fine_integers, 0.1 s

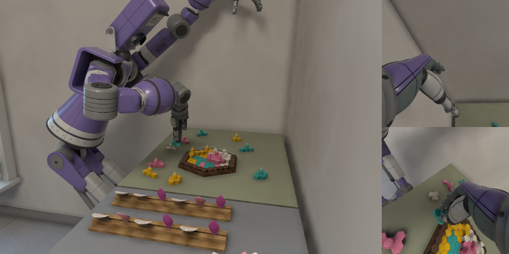R 359 -161 890, 0 -1 -100, -2 100 0, 7, tips 15 35 125, 24 56 126, 6 58 126, -10 41 59. L 634 136 1399, 22 -21 -95, -96 -22 -17, 96, tips 15 12 123, 21 -106 124, 4 -106 125, -13 -107 122. Base. Camera 508 -1271 1251, -8 96 -27, 100 9 1
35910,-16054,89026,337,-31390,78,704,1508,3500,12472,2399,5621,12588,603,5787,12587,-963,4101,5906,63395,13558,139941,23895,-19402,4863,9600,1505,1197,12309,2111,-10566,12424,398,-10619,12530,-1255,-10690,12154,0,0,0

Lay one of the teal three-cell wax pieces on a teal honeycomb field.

38258,-16551,89426,-5118,-30963,70,0,1594,4294,12267,2298,5174,12497,595,5422,12446,-961,4123,5892,63393,13583,139932,23901,-19401,4861,9600,1503,1196,12309,2112,-10563,12425,398,-10616,12531,-1257,-10692,12153,1,0,0
